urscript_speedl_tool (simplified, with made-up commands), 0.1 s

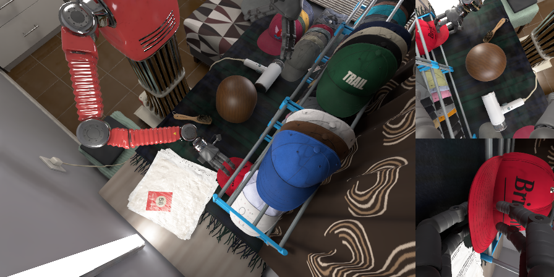R 63 862 158, 71 44 -55, 34 -90 -28, 33, tips 19 -25 146, 18 24 147, -18 25 147, -18 -24 147. L 176 530 533, -42 86 -30, -49 6 87, 126, tips 19 101 127, 18 -102 129, -18 -101 130, -18 102 129. Camera 902, -3 94 33, 100 3 0

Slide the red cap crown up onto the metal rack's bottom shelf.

right: speedl(in_tool([0.001, -0.045, -0.085, 0.00, 0.00, 0.00]), a=5)
right: rq_move(188)
right: set_thumb([0.000, 0.000, 0.000])
right: set_index([0.000, 0.000, 0.000])
right: set_middle([0.000, 0.000, 0.000])
right: set_ring([0.000, 0.000, 0.000])
left: speedl(in_tool([0.000, 0.000, 0.000, 0.00, 0.00, 0.00]), a=5)
left: rq_move(0)
left: set_thumb([0.000, 0.000, 0.000])
left: set_index([0.000, 0.000, 0.000])
left: set_middle([0.000, 0.000, 0.000])
left: set_ring([0.000, 0.000, 0.000])
